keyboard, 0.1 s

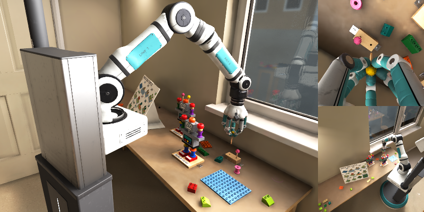R 364 477 915, 0 100 0, -31 0 95, 14, tips 0 -15 146, 14 -4 146, 9 13 146, -9 12 147, -14 -5 146. Base. Camera 619, 0 35 94, 100 -1 0

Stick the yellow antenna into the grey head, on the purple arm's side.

> a4 r20 e2 x14
